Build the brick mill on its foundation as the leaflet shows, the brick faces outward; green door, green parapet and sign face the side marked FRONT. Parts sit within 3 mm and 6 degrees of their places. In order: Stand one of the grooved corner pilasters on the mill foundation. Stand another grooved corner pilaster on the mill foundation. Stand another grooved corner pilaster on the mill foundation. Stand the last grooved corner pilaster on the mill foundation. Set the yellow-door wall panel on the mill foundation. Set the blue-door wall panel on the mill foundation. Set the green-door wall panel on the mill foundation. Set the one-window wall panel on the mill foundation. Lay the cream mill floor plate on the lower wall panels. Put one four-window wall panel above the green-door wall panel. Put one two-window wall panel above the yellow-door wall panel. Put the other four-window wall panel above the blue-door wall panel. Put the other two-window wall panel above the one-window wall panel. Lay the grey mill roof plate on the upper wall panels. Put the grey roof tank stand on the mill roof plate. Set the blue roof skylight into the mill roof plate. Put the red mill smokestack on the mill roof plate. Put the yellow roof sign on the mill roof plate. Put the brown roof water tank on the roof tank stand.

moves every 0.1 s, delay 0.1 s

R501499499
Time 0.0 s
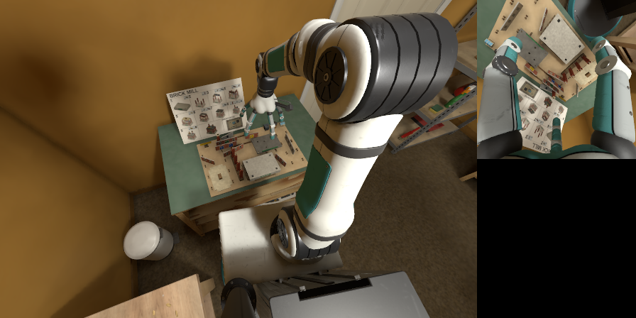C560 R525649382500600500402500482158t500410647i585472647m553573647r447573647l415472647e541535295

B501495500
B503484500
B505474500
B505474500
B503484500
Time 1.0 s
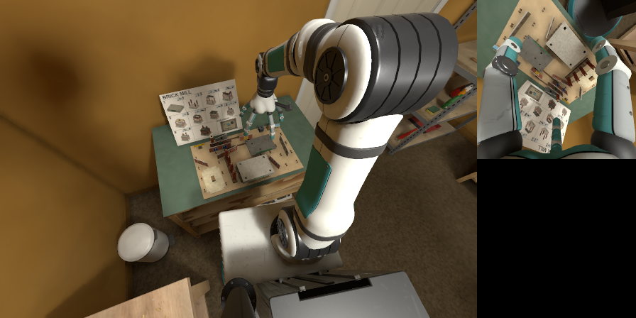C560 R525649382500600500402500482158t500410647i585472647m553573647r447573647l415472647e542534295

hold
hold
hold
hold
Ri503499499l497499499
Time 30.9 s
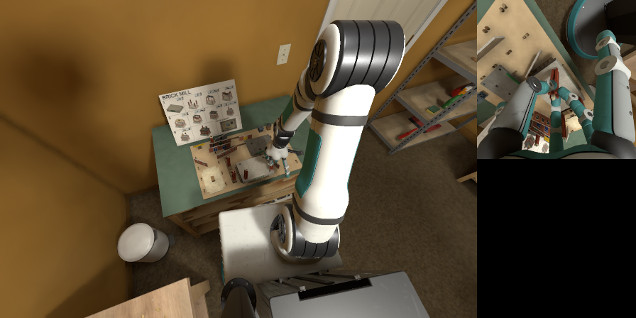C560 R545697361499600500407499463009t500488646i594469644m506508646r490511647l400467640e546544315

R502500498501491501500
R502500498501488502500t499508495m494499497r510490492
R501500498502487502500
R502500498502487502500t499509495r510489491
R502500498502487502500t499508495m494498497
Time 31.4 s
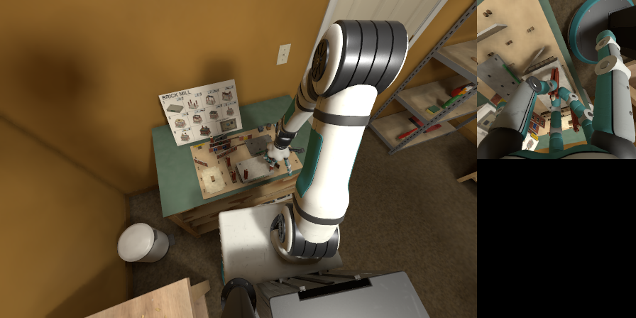C560 R545698361496600502417498444009t500488646i594469644m505508646r490512647l400467640e547544315

R502500498501487502500t499507496m494499498
R501499498501489501500t499508495r511489491
R501499499501492501500t499507496
Rt499507496
Rt499507496
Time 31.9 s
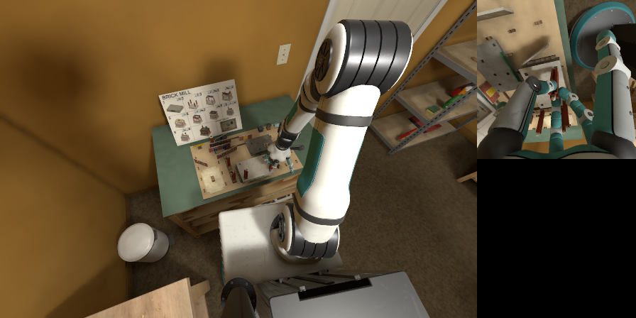C560 R545698361494600502427497431009t500488645i594469644m506508646r490512647l400467640e548544315

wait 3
R500499498
hold
Rt499507496r512488490
R501500498
R501501498
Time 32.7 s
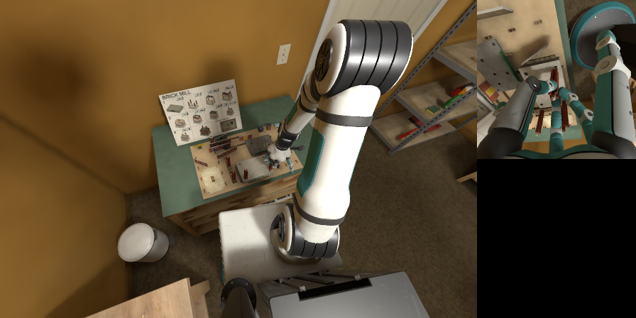C560 R545698360494600502427497431009t500488646i594469644m506508646r491512647l400467640e548544315

R501502499
R501503499
R500504499
R500504499
R501504499
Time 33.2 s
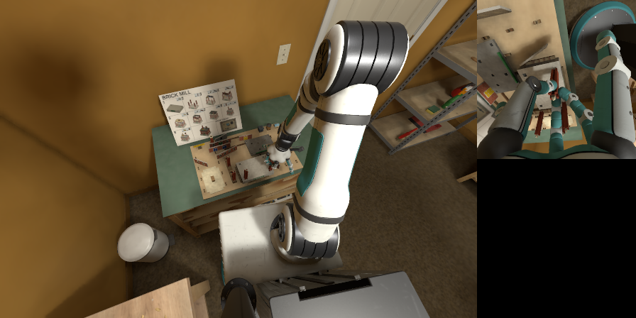C560 R545700360494600502427497431009t500488646i594469644m506508646r491512647l400467640e548545317

R501504499
R501504499
R500504499t499507496m494500498r512488490
R500503499t499507496
R501502499t499507496
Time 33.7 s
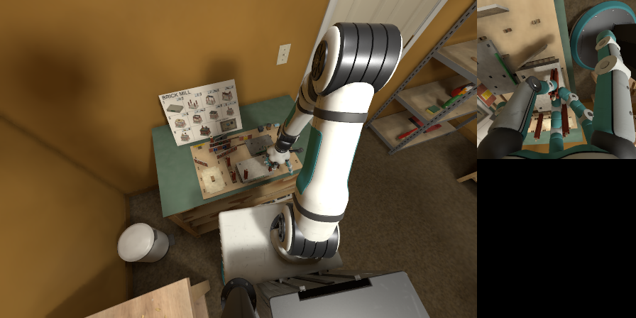C560 R545702360494600502427497431009t500488645i594469644m506508646r491512647l400467640e548546319

R501501499t499507496
Rt499507496
Rt499508495m493499497r513487488
Rt498510495m492498497r514486488
Rt498511494m491497496r514485487
Rt499506497m496498498r507492494
Rt500499500m501500500r500500501
Rm500501500r500501500
Rt500499500m500501500
Rt500499500m500502500r500500499
Rt500499500m501502500r500501500
R501499499t500495500i501500499m503505500r498504500l499500499
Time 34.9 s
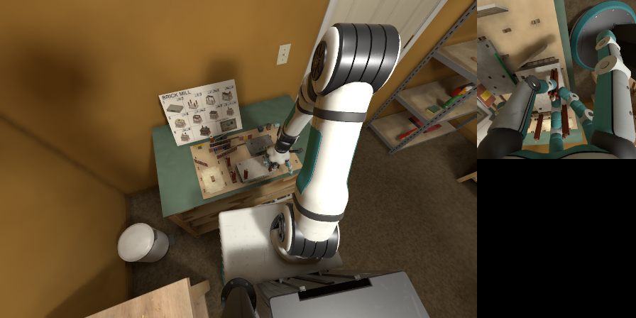C560 R545703360494600502427497431012t500486646i594469644m506509646r489513647l400467640e548546319

Rt500489500i510497493m507509500r495508499l494498495
R501497499t500491501i511496492m507509501r496506500l490497492
R500494499i513496491r498503501
R500489499i511497492r500501501l493498494
R501482499i508498493m501501500l496499496
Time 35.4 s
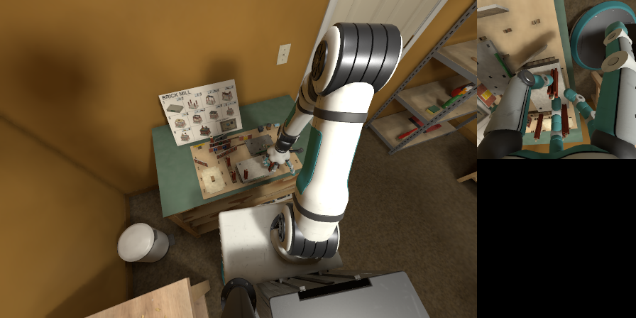C560 R545701360494600502427497431032t500476647i606465635m514519647r485520647l391465633e548545317

R498476500l497499497
R492475501500501500500i502499498
R481480502499504500500i502499498
R471488505499506499500
R462494507499508499500i503499497
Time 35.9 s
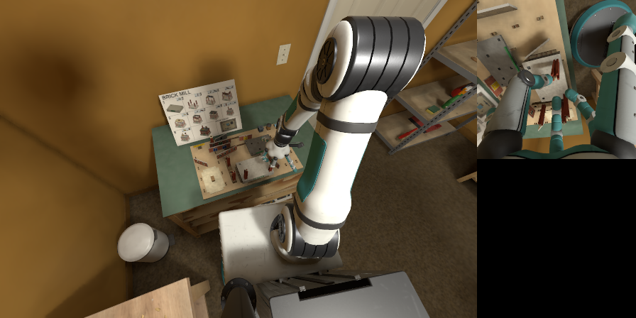C560 R540690361494600502425497434033t500475647i610464632m514519647r486520647l388464629e544540309

R455499509499509499500
R452501509499510499500
R451502509499510499500
R452502509499510500500i503499497
R452502509499510500500
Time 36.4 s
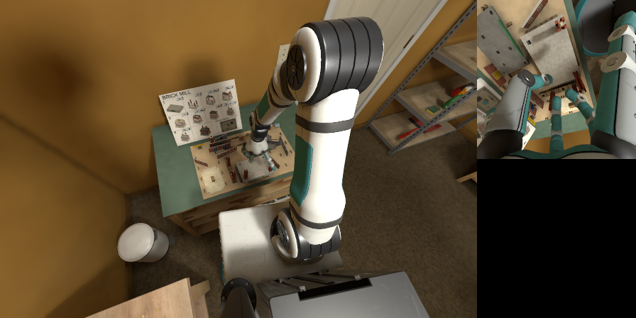C560 R515691365498600501415499448033t500476647i610464631m514519647r486520647l388464629e532543312

R453503508499510499500
R456505508500509499500
R463507506500507500500
R473509505500506500500
R484510503
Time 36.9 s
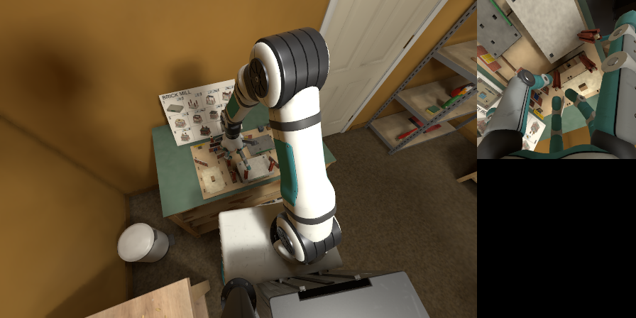C560 R492694369500600500407500462033t500476647i611464631m514519647r486520647l388463629e520549316

R494508501
R499505499500501501500
hold
hold
hold
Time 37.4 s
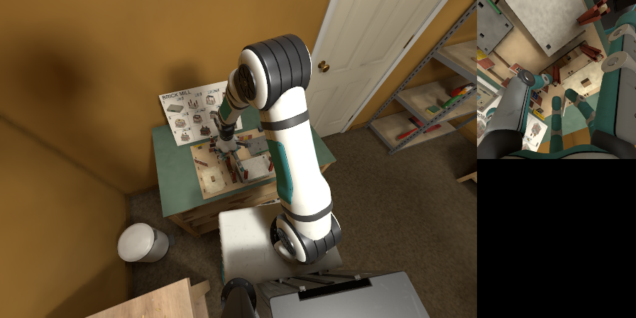C560 R489697369500600500406500465033t500476647i611464631m514519647r486520647l388463629e518551318

R502502500
R502505500
R501509500
R501512499
R501514498
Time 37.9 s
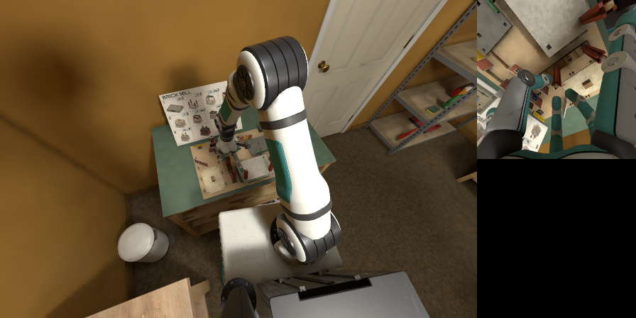C560 R489701370500600500406500465033t500476647i611464631m514519647r486520647l388463629e517553321

R501513499
R501510499
R501507499
R501503499
hold
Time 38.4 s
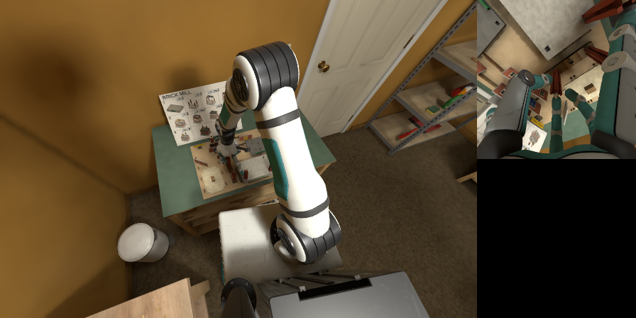C560 R489706370500600500406500465033t500476647i611464631m514519647r486520647l388463629e515557323

hold
Rt500503500i502499498m499499500r502498500
Rt500506500m497496500r503495500
Rr503495500
Rt500506500m497496500r504495500
Rt500506500m497496500r504495500
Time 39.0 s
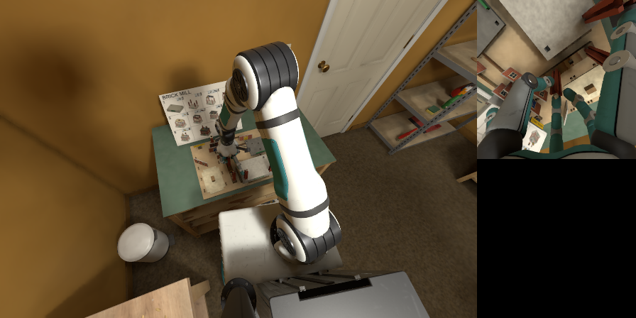C560 R489706370500600500406500465022t500482647i612463630m511516647r489515647l388463629e515556323

Rt500506500m497496500r504495500
Rt500506500m497496500r504494499
Rt500501499r501498499
Rt500507496i499500500m497495497r504493496l501500501
Rt500513492i497501503m494491494r507489493l506502505
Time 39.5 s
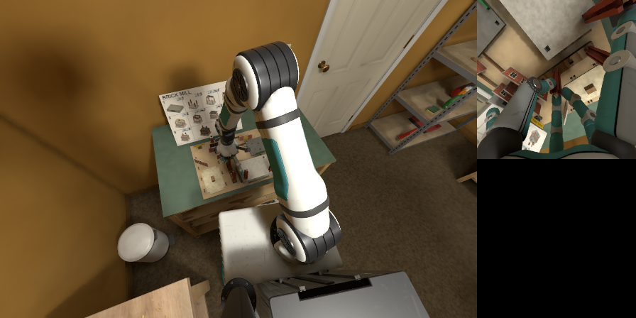C560 R489706370500600500406500465014t500485648i612463630m509512647r491512648l388463629e515556323

Rt500518489i494502505m492489491r509487490
Ri494502505m493490492r509487491l506502505
Rt500516490i494502505r508488492l506502505
Ri494502505l506502505
Ri494502504r507487492l506502504
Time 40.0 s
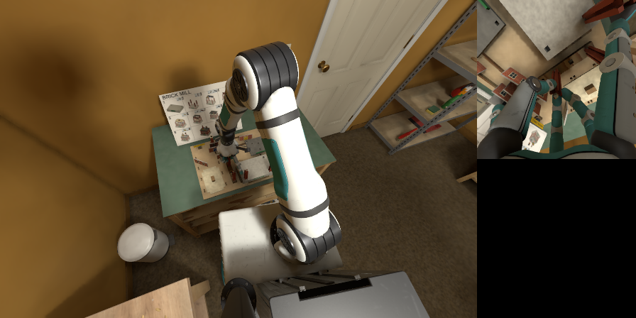C560 R489706370500600500406500465012t500487647i603466638m508512646r493512647l397466637e515557323

Ri497501502m494489494l506502504
R501496499i498501501l506502504
R502491499i497501502r506487492l507502504
R503483500
R505476500i496501502m494489493
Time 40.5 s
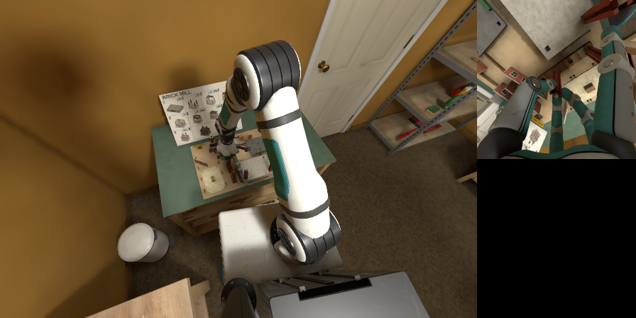C560 R489703370500600500406500465012t500487647i597468641m508512646r493512647l406469643e517554321

R511473502500499500500i498501501l503501502
R519475504
R530482506i497501501m495488493l503501501
R540489508l501500500
R546494510
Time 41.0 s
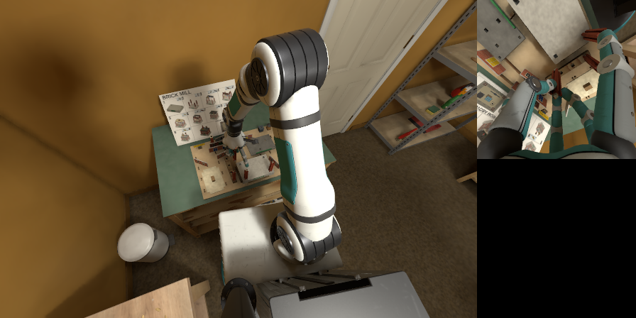C560 R501692373499600500407499464012t500487647i592470644m508512646r493512647l410471645e526548317

R548497511i497501502l501501500
R548499511
R548500510
R546502510
R543505509
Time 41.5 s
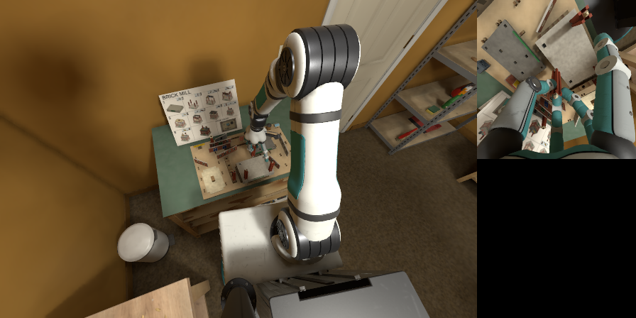C560 R526692380499600500407499464012t500487647i590471645m508512646r493512647l411471645e537548320

R534508507
R524510505i501500499r505486492
R514509502
R506507501
R502503500i499500500m495488493
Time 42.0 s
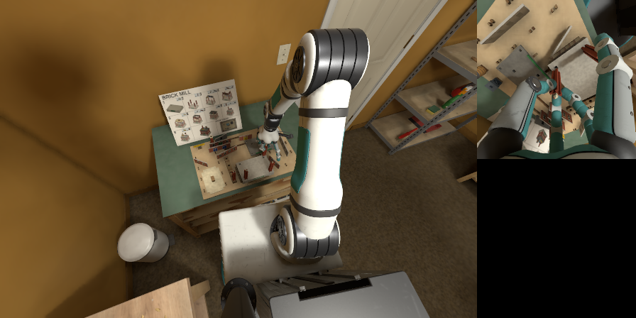C560 R537697383499600500407499464012t500486647i590471645m508512646r492511647l411472645e541551325

hold
hold
hold
R500500498500499500500
R500502498501497499500
R500503499501496499500
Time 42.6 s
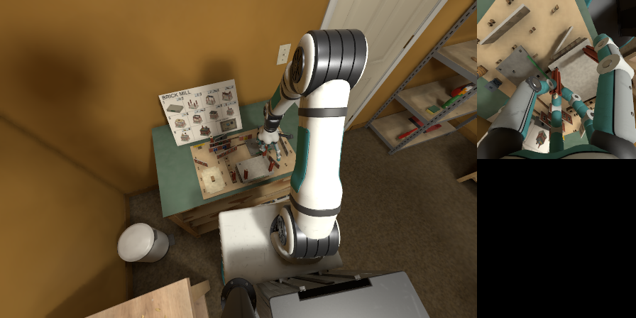C560 R537698382500600501407501462012t500486647i589471645m508512646r492511647l411472645e541551325

R500504499
R500504499500499500500
R500504499
R501504499
R501505499
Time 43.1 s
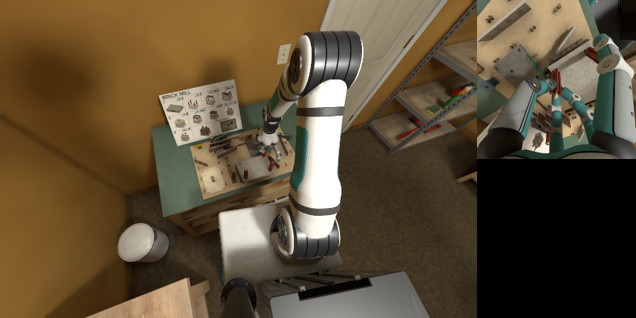C560 R536701382501600501408501460012t500486647i589471645m508512646r492511647l411472645e541552327

R501505499
R500504499
R501503499
R501502499
hold
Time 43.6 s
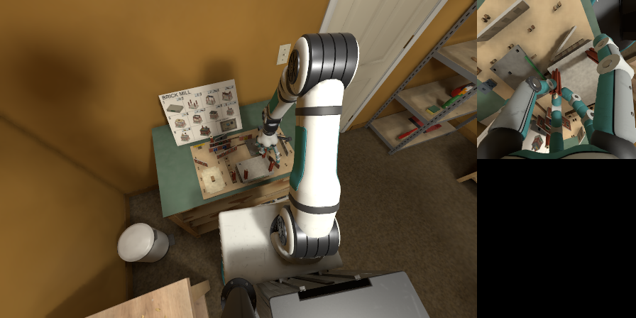C560 R536703382501600501408501460012t500486647i589471645m508512646r492511647l411472645e541554328

Rm496488493r505486492
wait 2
Rt500508496m498494497r503493496
Rt500501500m500500501r501500500
Rt500499500m500501500r500501500
R501500499m500501500r499500500
Rt500499499m501500499r499500499
Rt500499499i502499499m501501499r499501499l498499499
Rt500495500i503499499m504504500r496504500l497499499
R501498499t500491500i512496493m506507501r494508500l487496493
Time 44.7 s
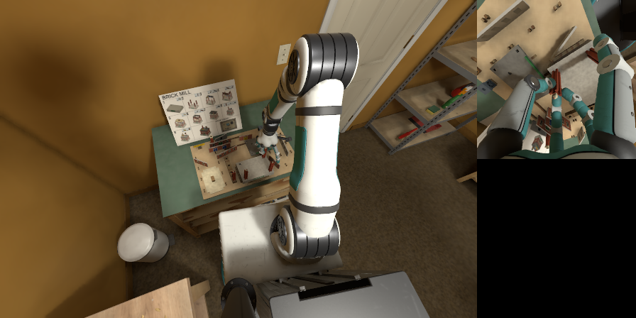C560 R536703382501600501408501460017t500483647i590471645m509514646r491513647l411471645e541554328

R501495499i516495491m505506501r495506500l484495491
R500491499t500496500i515495490m502503500l485495490
R500484499i511496491r499501500l489496491
R499478498t500501500i506498494l496498496
R495475494i506498494l496498496
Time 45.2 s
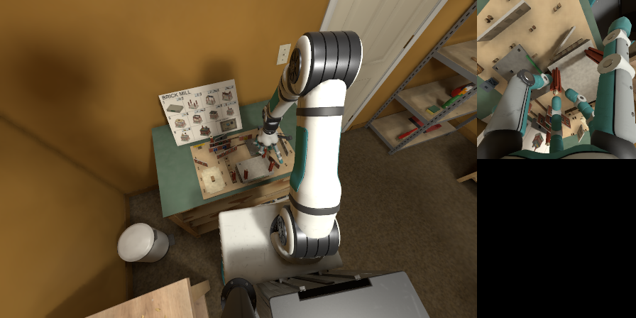C560 R536698382501600501408501460033t500475647i606465635m514519646r486519647l393465635e541550324

R488477489
R479485482
R471493475500501500500i505499495
R464499470
R460502467500502501500
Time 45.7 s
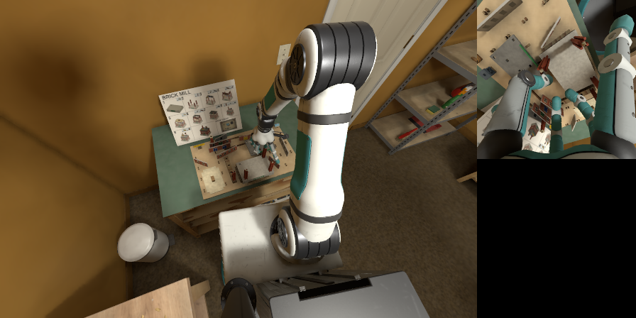C560 R526690373501600501408501461032t500476647i608465634m514519646r486519647l393465635e536544314

R459504465499502501500i505498495
R460504466
R462505467499501501500
R464506470i502499498
R471508475500501501500
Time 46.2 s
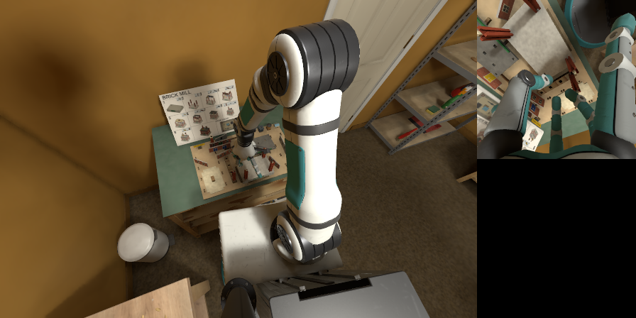C560 R505693356501600500407501463032t500476647i609464633m514519646r486519647l393465635e526542308

R480509481500501501500
R490508489
R496506496
hold
hold
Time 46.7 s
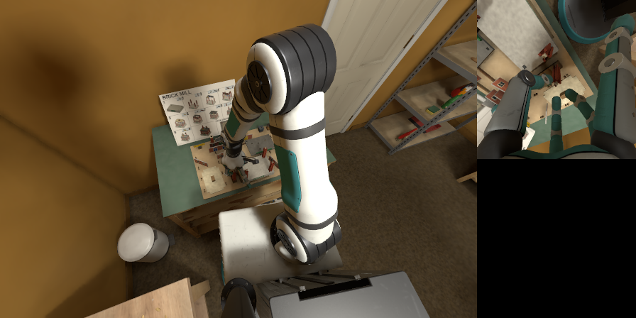C560 R497697349500600500407500464032t500476647i608465634m514519646r486519647l393465635e521544309

hold
R501502499
R501506499
R501510499
R501512499
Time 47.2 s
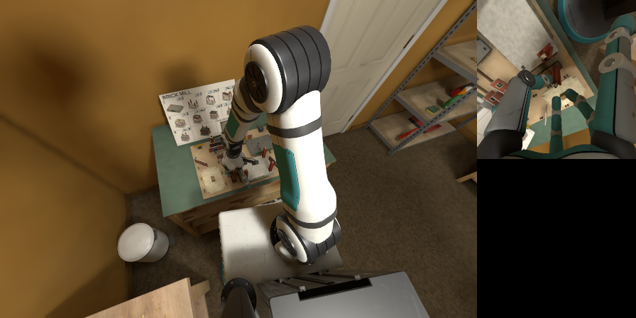C560 R497700349500600500407500464032t500476647i608465634m514519646r486519647l393465635e520545311

R501513499
R501513499
R501511499500501501500
R501507499
R501503500500500500500
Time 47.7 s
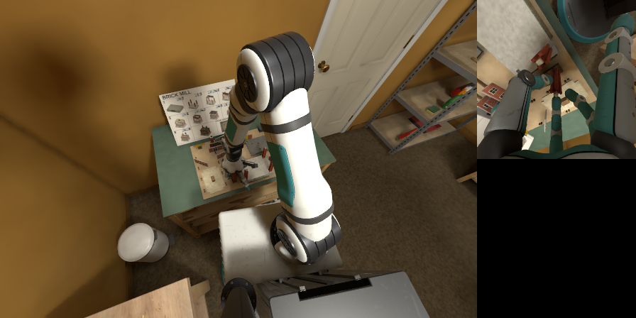C560 R497706349499600500406499465032t500476647i608465634m514519646r486519647l393465635e518549315

hold
R501499499
hold
Rt500502500i505499496m499499500r501499500l494498494
Rt500505500m498497500r503496500
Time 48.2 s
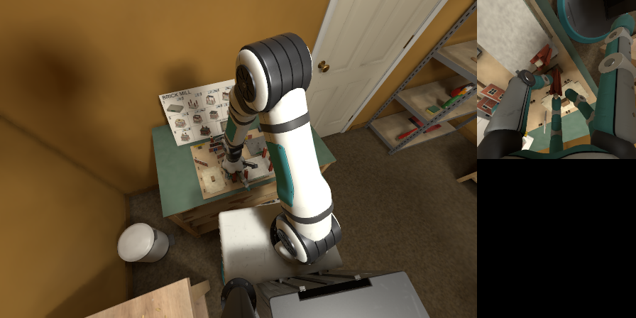C560 R497706349500600500406500465031t500477647i608464633m514519646r486519647l393465634e517550316

Rt500505500
Rt500505500m497496500r503496500
Rt500505500m497496500r503496500
Rt500505500m497496500r503496500
Rt500505500m497496500r503495500
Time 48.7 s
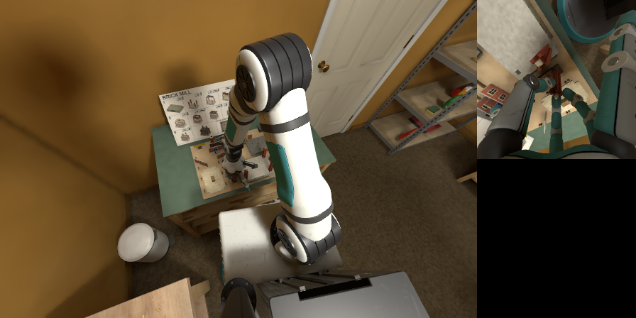C560 R497706349500600500406500465017t500485647i611464631m510514647r490514647l392464633e517550316

Rm497496500r502497500
Rt500504498m499498499r502497498
Rt500509494i499500500m496494495r505493494l498500498
Rt500515491i496501503m493490493r508489492l501501501
Rt500515490i494502505m492489492r508488492l503501503
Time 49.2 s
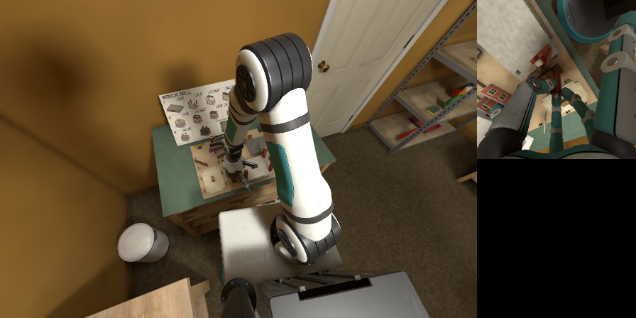C560 R497706349500600500406500465013t500487646i608465634m509513646r492512646l394465635e517550316

Rt500515491i495502504l504501503
Ri497501502m494489493l504501503
Ri498501501
Rl504501503
Ri502499499l502501501
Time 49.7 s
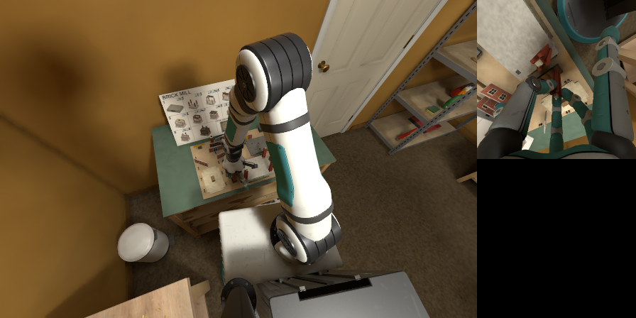C560 R497706349500600500406500465012t500487646i597469642m508513646r492512646l399467639e517550316

hold
R501495499
R501490500
R502484503
R505480507
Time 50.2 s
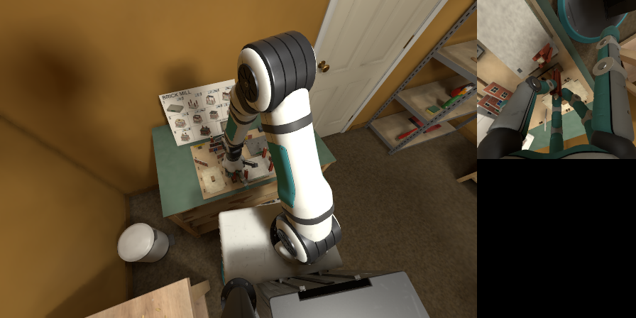C560 R497703349500600500406500465012t500487646i598468641m508513646r492512646l405469643e519547313

R508477515
R511478524m495488493r506488493l496499497
R513484532
R515492536
R513501531
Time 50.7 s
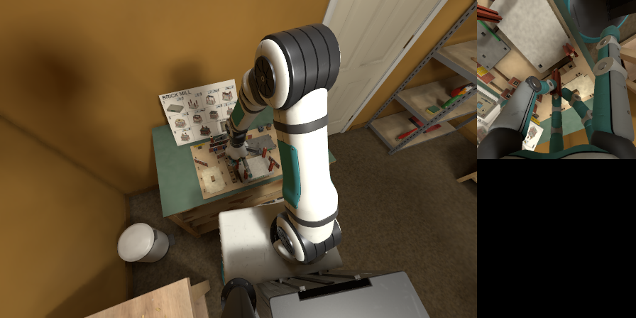C560 R502694363499600500406499465012t500487646i598468641m508512646r492512646l405469643e525546314

R510506523
R506507512
R504506504
R502503501
hold
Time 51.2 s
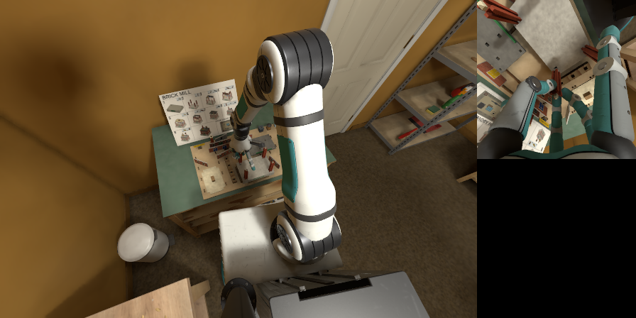C560 R504697370500600500407500464012t500487646i598468641m508512646r492512646l405470643e525549319

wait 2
R501500499
R501501499500498500500
R500502499m496488493r505488493
R500503499500498500500
R501504498
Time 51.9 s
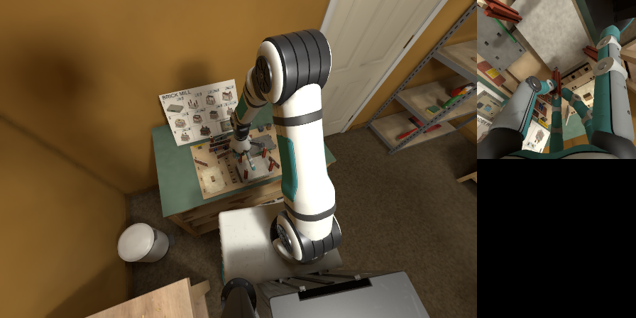C560 R504698370500600500407500463012t500487646i598468641m509512646r492512646l405470643e525550320

R501505499
R501505499
R501505499
R501504499
R501504499
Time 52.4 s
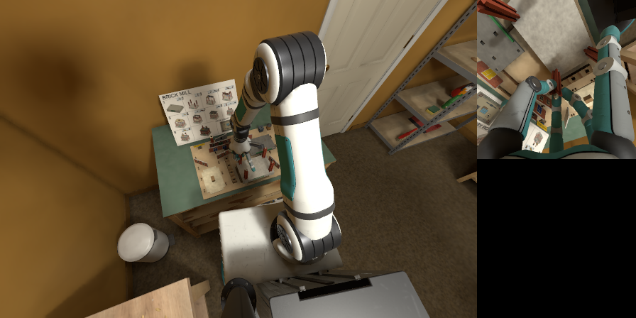C560 R504701370500600500408500462013t500487646i598468641m509512646r491512646l405470643e524552322

R501504499
R501503499
hold
R502500499
hold
hold
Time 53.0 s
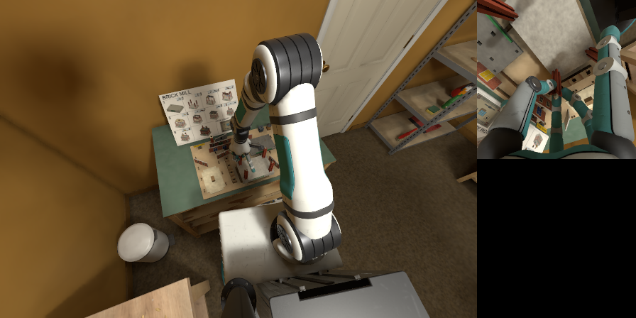C560 R504703370500600500408500462012t500487646i598468641m509512646r491512646l405470643e524552323

R501500499
Rt500507496i501500500m498494497r502494497l497499498
Rt500501500m500499500r500499500l499500500
R501499499t500499500m500501500r500501500
Rm501501500r500501500
Rt500499499i499500501r499501499
Rt500499499i500500501m501501499
Rt500494500i503499498m503504500r497504500l496498497
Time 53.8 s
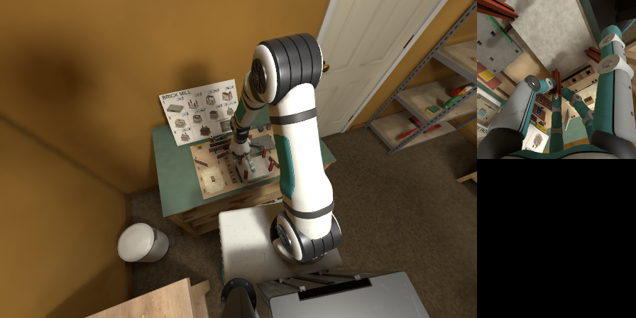C560 R504703370500600500408500462017t500484646i599468641m510514646r491514646l405470643e524552322

Rt500493500i507498495m504504500r497504500l490496493
R501497499t500495501i505498496m503503501l488496491
R501494499i509497493l488496491
R501488499i508497493m500500501l492497493
R501481500i507498494l494498494
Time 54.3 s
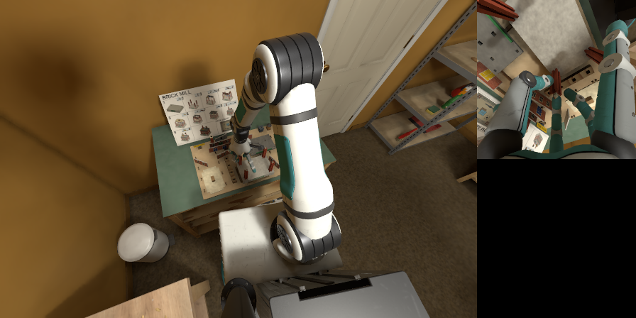C560 R504702370500600500408500462028t500478647i606465635m513518646r488518646l392465634e524551321

R502476503501503500500i505499496
R503475508500508500500i503499497l498499498
R505480516500516500500l498499498
R506488526500525500500
R508496535500533500500i503499497l497499497
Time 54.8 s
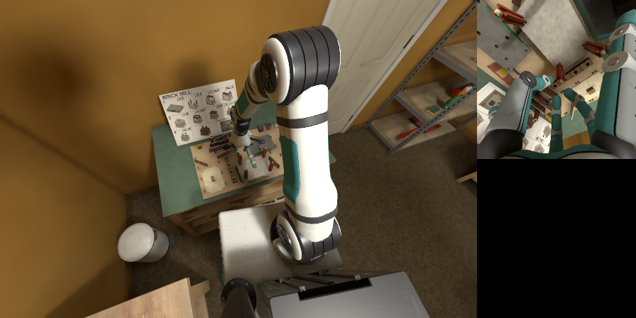C560 R505691375500600501402500478028t500478647i611464631m513517647r487518646l390464631e527548318

R509501541500538500500i503499497
R509505543500541500500
R509509542500541501500
R509516540501539501500
R509523539501537500500
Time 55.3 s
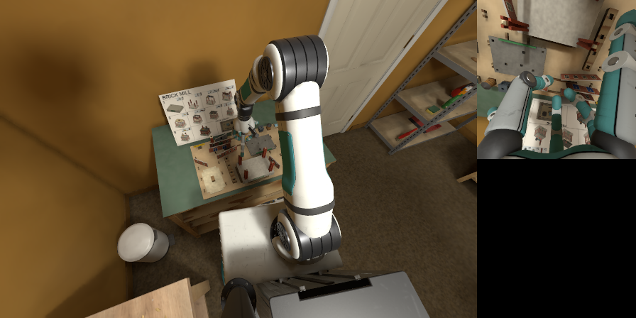C560 R508693397499600500412500548028t500478647i612464630m513517647r487518646l389463631e528559331

R508529536501535500500
R507532534500533500500
R506531528501528500500
R505528521501521500500
R504520513501513500500
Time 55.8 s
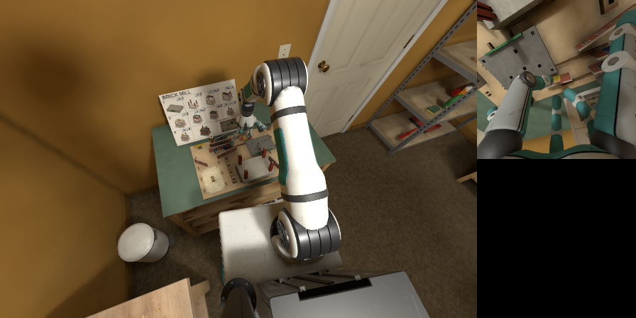C560 R511710415500600500454500589028t500478647i612464630m513517647r487518646l389463631e528577344

R503513506501507500500
R502506501
R501502499
hold
hold
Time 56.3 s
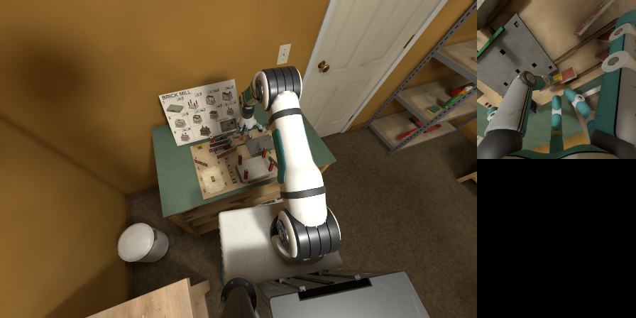C560 R511715418500600500462500592028t500478647i612464630m513517647r487518646l389463631e528581346

hold
R501502499t500504500i501500499m498497500r501498501
R501506499t500503499m498498499r500499500l499500499
R501511499t500508497i499500500m496494497r503495498l500501500
R501513500t500501500i502499498m499499500r501498500l498500498
R501511500t500503499m498498499r502498499l498499498
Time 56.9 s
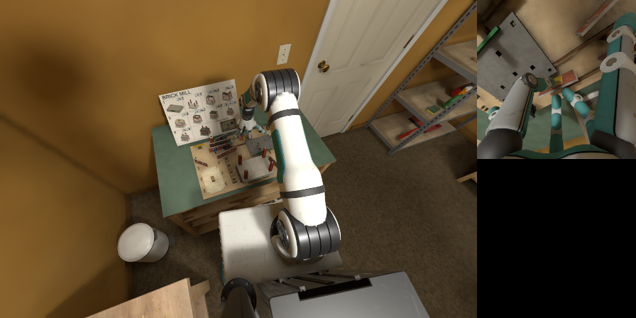C560 R511719418500600500462500592018t500484645i609465633m510513645r489515646l391465632e528584348

R502508499t500507496i501500499m496495497r504495497l500499500
Rt500499501i503499497m501501501r500500501l496499496
R501500499t500496502l497499497
hold
Rl497499497
